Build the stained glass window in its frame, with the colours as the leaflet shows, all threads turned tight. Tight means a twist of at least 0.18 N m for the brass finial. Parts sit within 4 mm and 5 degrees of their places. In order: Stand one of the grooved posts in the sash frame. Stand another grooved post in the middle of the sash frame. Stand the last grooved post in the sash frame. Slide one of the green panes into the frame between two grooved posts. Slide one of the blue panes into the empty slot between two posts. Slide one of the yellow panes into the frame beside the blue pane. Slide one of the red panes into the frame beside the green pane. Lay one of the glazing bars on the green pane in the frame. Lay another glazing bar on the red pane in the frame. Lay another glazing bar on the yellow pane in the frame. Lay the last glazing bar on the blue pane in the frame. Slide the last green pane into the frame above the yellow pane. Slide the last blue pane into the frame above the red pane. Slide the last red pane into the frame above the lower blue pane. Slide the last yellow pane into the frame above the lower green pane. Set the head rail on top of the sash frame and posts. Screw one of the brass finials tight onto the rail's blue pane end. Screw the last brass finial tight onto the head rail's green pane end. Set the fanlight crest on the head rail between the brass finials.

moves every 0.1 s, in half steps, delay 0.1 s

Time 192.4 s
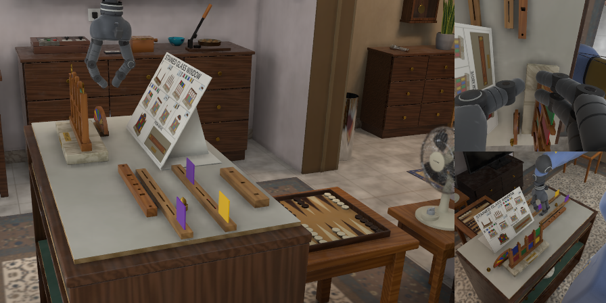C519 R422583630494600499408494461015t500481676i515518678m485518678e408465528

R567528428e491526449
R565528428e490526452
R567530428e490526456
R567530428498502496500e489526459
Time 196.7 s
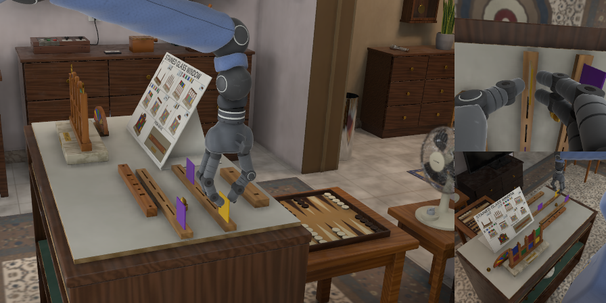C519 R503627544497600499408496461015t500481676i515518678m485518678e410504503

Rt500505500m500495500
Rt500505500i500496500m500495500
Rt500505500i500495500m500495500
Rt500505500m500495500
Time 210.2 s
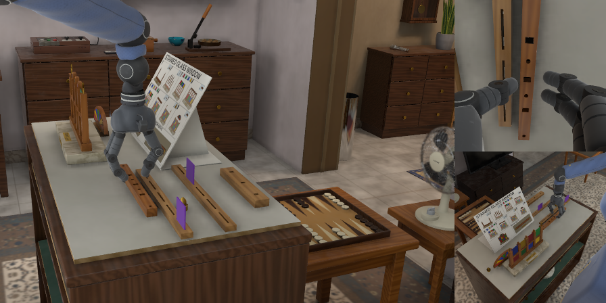C519 R444630583499600500408499461036t500470677i515528678m485528678e402504492

hold
hold
R496512502
R496524502
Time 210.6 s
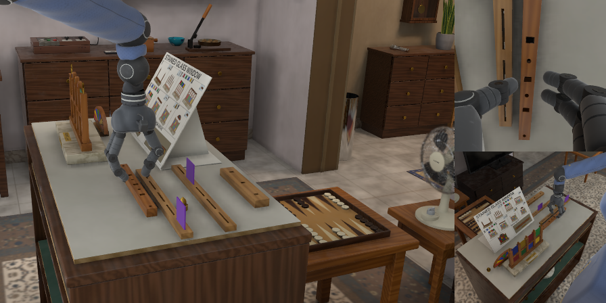C519 R445630583499600500408499461036t500470677i515528678m485528678e402504492

R496526502
R496520502
R496516500
R493512499
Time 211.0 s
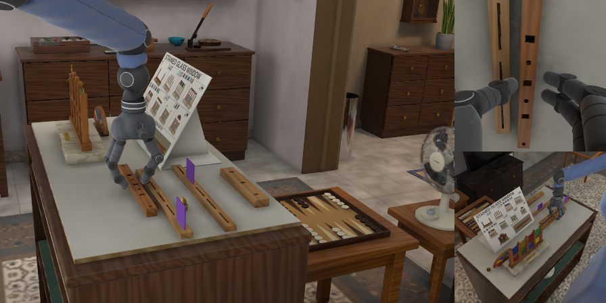C519 R444635584499600500408499461036t500470677i515528678m485528678e404506493

R488508497
R482502495
R484496494
R490490498
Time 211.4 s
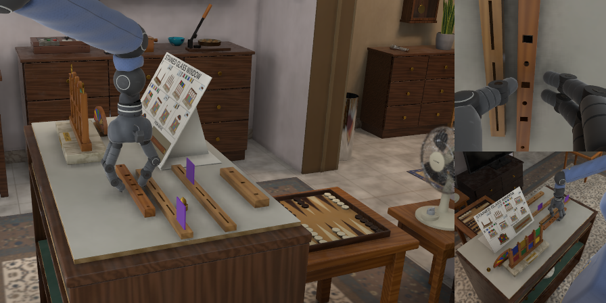C519 R442636582499600500408499461036t500470677i515528678m485528678e403508492

R498484501
R504482505
hold
hold
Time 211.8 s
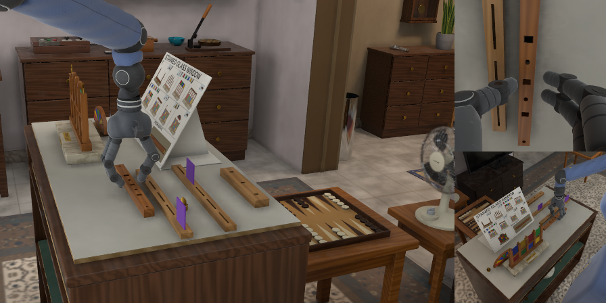C519 R442633583499600500408499461036t500470677i515528678m485528678e402507491

R498500501
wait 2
R498506501
R498512501
R498516501500498500500
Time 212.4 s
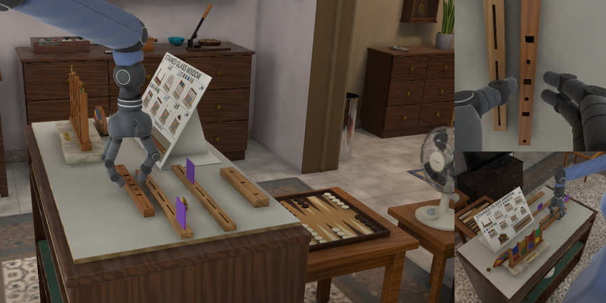C519 R442633583499600500408499461036t500470677i515528678m485528678e402507491

R496514502e500498500
R490510498
R486502498
R488494497
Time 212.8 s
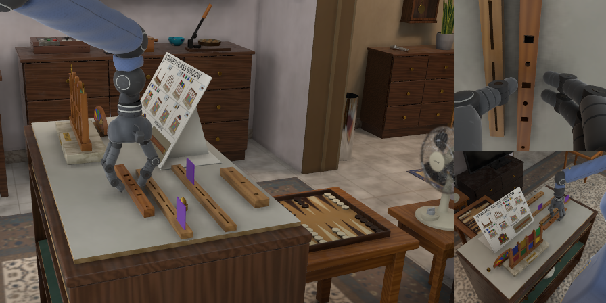C519 R442636582499600500408499460036t500470677i515528678m485528678e403507492

R490488498
R498484501
R506484504
hold
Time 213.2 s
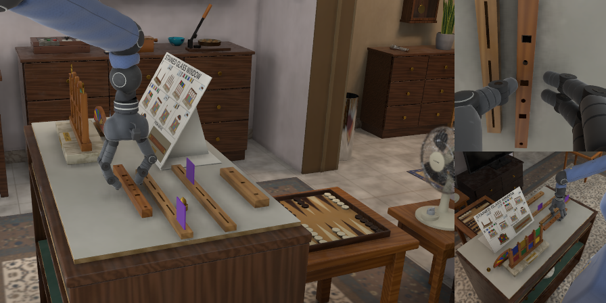C519 R440634582499600500408499460036t500470677i515528678m485528678e401507490

R499498503
hold
hold
R504512503t500502499i500498499m500498499
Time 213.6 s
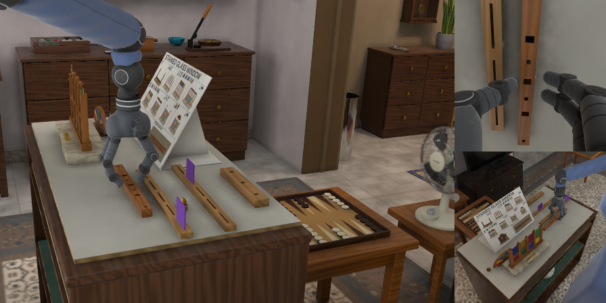C519 R441633582499600500408499460036t500470677i515528678m485528678e402506491

R507526505t500507498i500495499m500495499
R504532505t500503500i500498500m500498500
R502526504t500506499i500495499m500495499
R496516502501502497500t500498501i500501501m500501501
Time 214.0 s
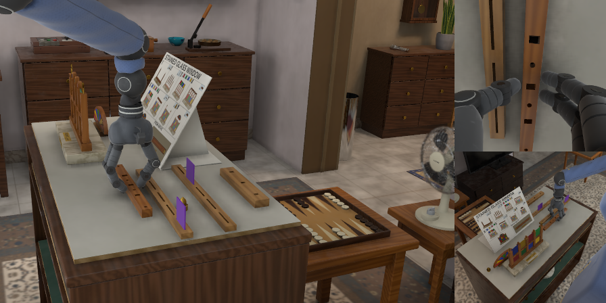C519 R443638583499600500408499460028t500474676i515525678m485525678e403508492

R496504502t500498501
hold
Rt500503500i500496500m500496500
Rt500505500i500495500m500494500
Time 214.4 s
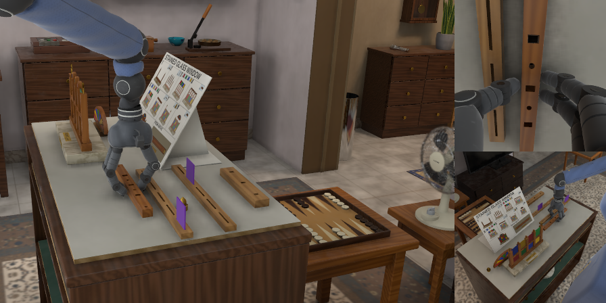C519 R443639583500600500408500461030t500473677i515526678m485525678e403509492

Rt500505500i500495500m500494500
Rt500499500i500499500m500499500
Rt500506498i500495498m500494498
Rt500514495i500489496m500489496
Rt500520492i500485495m500485494
Ri500486495m500485494
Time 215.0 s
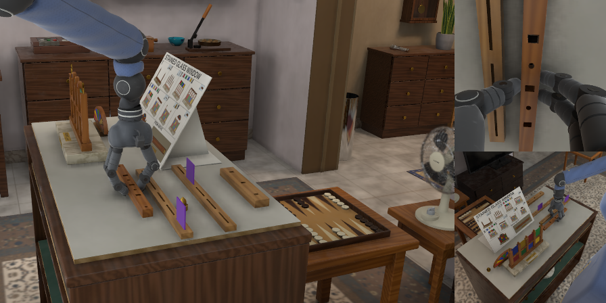C519 R443639583500600500408500461022t500477676i515521678m485521678e403509492

Rt500519492i500485495m500484494
hold
hold
R498484501
R496464502e493484495
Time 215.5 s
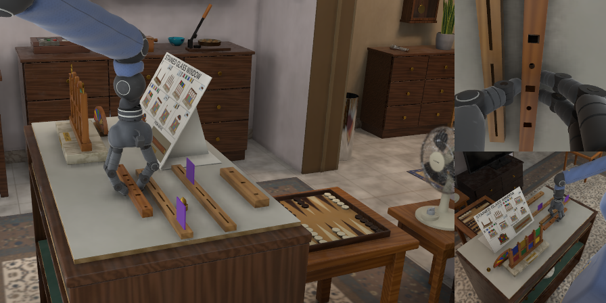C519 R443639583500600500408500461020t500478676i515521678m485521678e403509492

R495440509e491472495
R491426522e495466503
R483426548e507460523
R478432575
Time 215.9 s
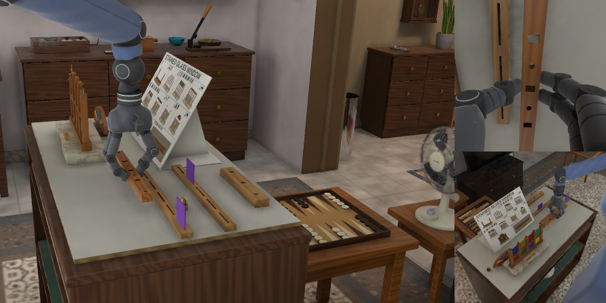C519 R442628585500600500408500461020t500478676i515521678m485521678e402504492

R473444591
R471452596499502503500
R471456596e536462574
R469454597e531460574
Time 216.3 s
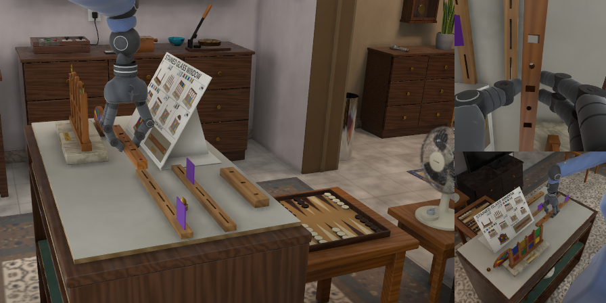C519 R437615603500600500408500461020t500478676i515521678m485521678e409495504

R469454597e528460576
R469454597e525464575
R472454598e522464578
R471454596500502500500e519466582
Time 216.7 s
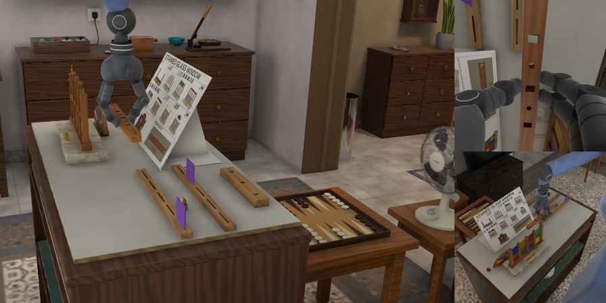C519 R430605624499600499408499462020t500478676i515521678m485521678e416486523

R466454596e510446584
R461454594e499430585
R451452588e496442575
R441452580e497460563
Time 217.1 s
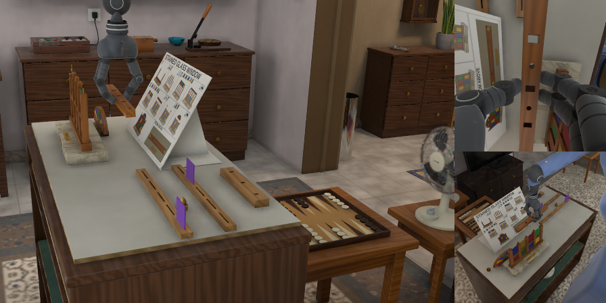C519 R424595645500600499407499462020t500478676i515521678m485521678e418474543

R429454570501502502500e496466555
R421456562e494466552
R413458555e491466546
R410460548e488468544
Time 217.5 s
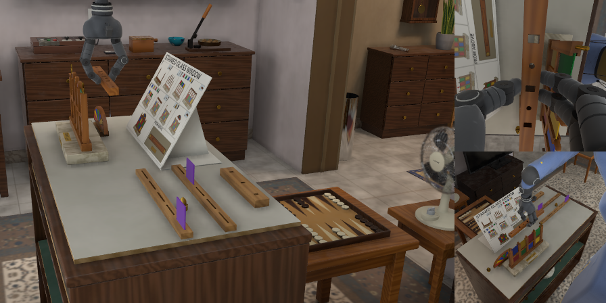C519 R409585661499600499407499463020t500478676i515521678m485521678e417465558

R416464543e488472539
R428472535e491478533
R451496523501502502500e500494522
R475516512
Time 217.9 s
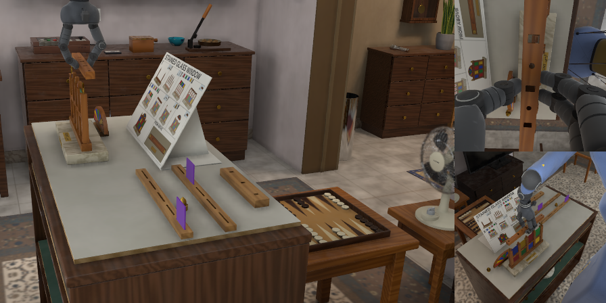C519 R391577670500600499407499463020t500478676i515521678m485521678e414458569

R491516504
hold
hold
hold
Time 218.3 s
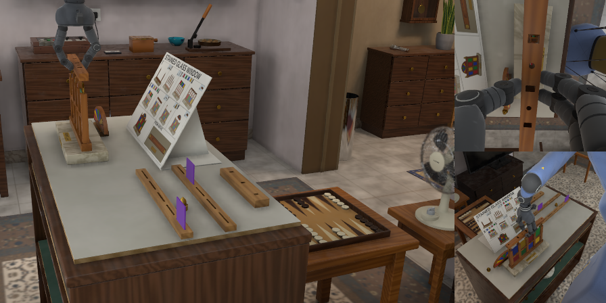C519 R389579671499600499407499464020t500478676i515521678m485521678e415459571

hold
hold
R495504503498500501500
R495508503497500504500
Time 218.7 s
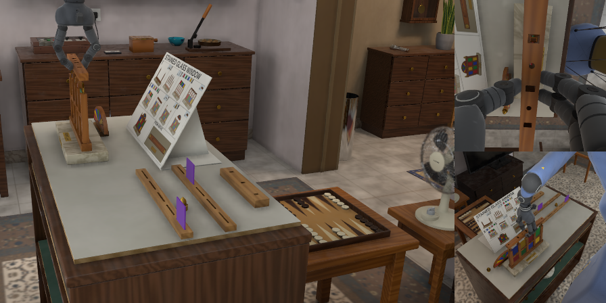C519 R388579671499600499407498464020t500478676i515521678m485521678e415459571

R495508503
R496506500
R496506500
R496508502
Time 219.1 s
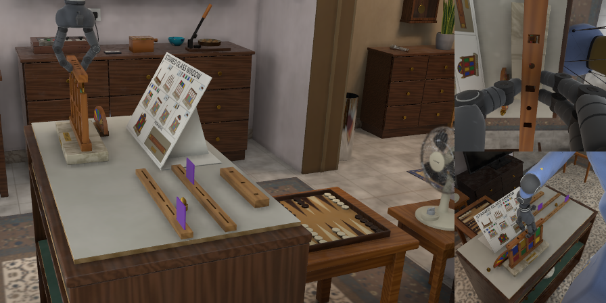C519 R388580671497600498407497464020t500478676i515521678m485521678e416460572

R496510502
R498510501
R498508501
hold
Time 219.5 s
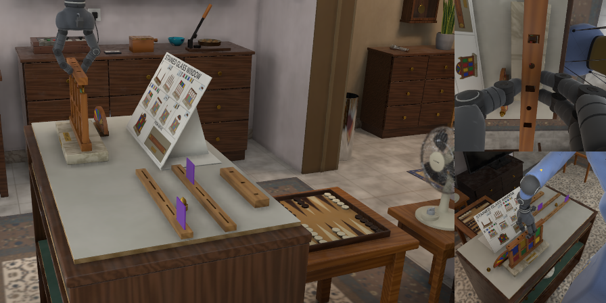C519 R388582671497600498407497464020t500478676i515521678m485521678e417462572

hold
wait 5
R496506500
R496512500
R498516501
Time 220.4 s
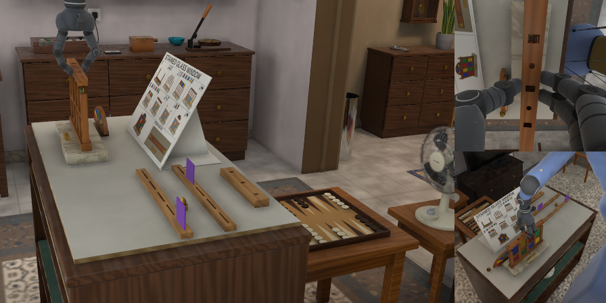C519 R388583671497600498407497464020t500478676i515521678m485521678e417462573

R498516501
R496516502
R496518502
R496518502
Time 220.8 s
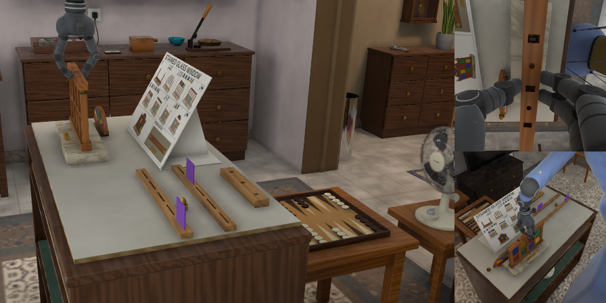C519 R388586671497600498407497464020t500478676i515521678m485521678e418464573

R496514502
R498508501
hold
hold
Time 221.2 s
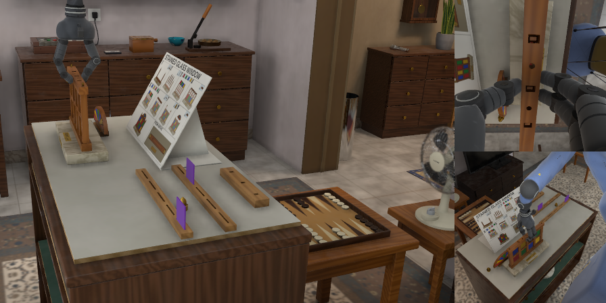C519 R388589671497600498407497464020t500478676i515521678m485521678e419466574

Rt500514495i500488496m500488496
Rt500505499i500496499m500496499
Rt500499500i500501500m500501500
Rt500498500i500502500m500502500
Rt500497500i500503500m500503500
R496502502t500497500i500503500m500503500
hold
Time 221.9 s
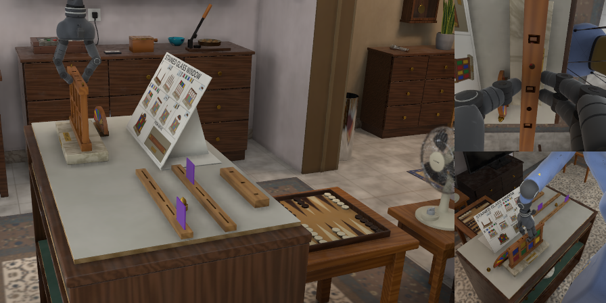C519 R388589671497600498407497464026t500475676i515523678m485523678e419467574

Ri500502500m500502500
Rt500499500
hold
hold
R496486502499498498500e491482495
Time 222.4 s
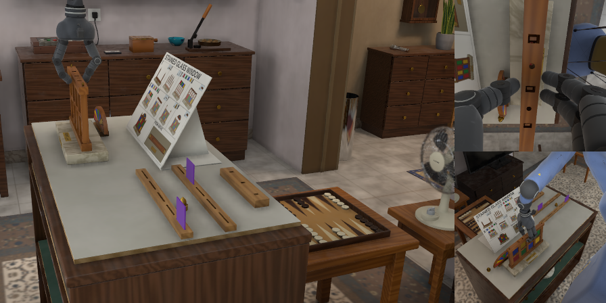C519 R388589671497600498407497464031t500473676i515526678m485526678e419466574

R498468505t500497500i500502500m500502500e486472494
R502452517500490500500e481468498
R507450532500482500500
R512464548500472500500
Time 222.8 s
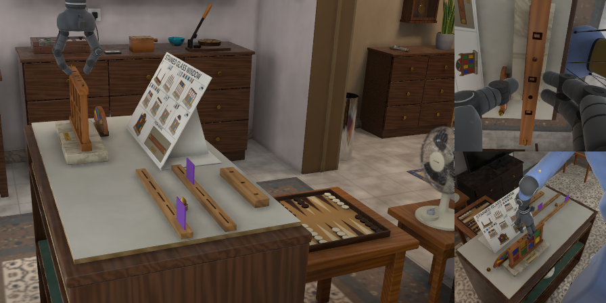C519 R389581674498600498409497459035t500470676i515528678m485528679e417462574

R515484559500466500500
R517498563499464498500
R517502563499464498500e491488555
R514502562502464499500e489488552
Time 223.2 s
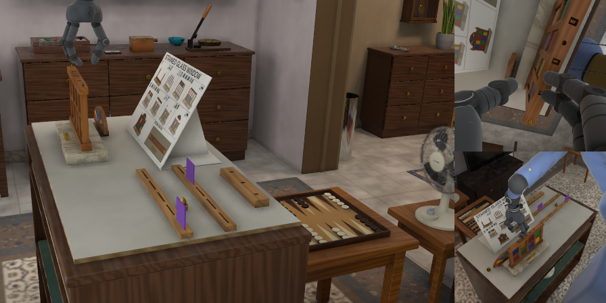C519 R392578686498600497422497437036t500470676i515528678m485528679e415458584

R514500562502464499500
R516500561502464499500
R516502561502464499500
R516502561501464497500
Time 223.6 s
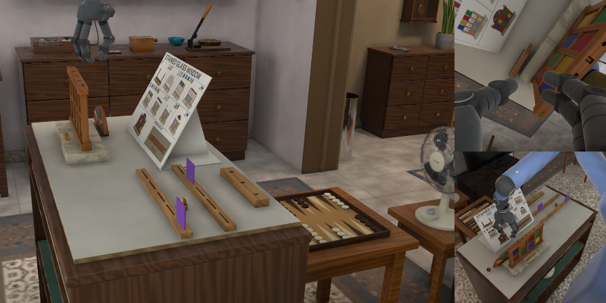C519 R397578700498600497443497418036t500470676i515528678m485528679e412456597

R517502563501462497500
R515502564502462499500
R514502562502464499500
R516502561502464499500e479492552
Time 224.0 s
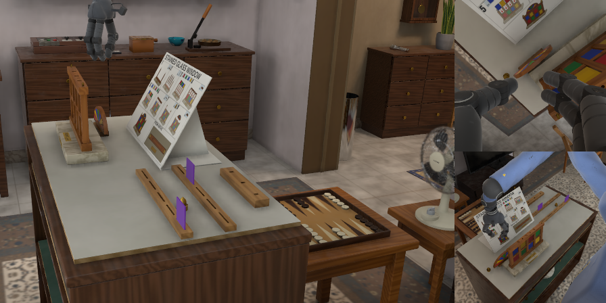C519 R401578713499600497468497405036t500470676i515528678m485528679e409456610

R516502561502464499500
R515502559504464498500
R513504558502464499500
R510508553502464499500
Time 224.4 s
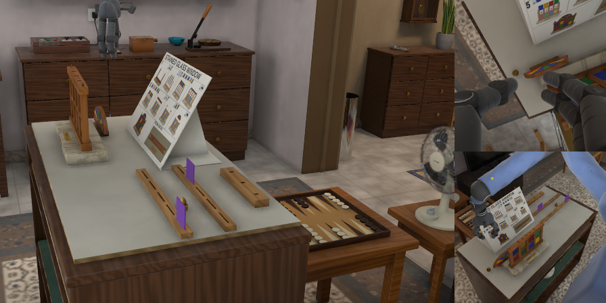C519 R405579726500600498496498400036t500470676i515528678m485528679e404455622

R506514548502464499500
R500518542502464499500
R498522537502464499500
R494526529502464499500
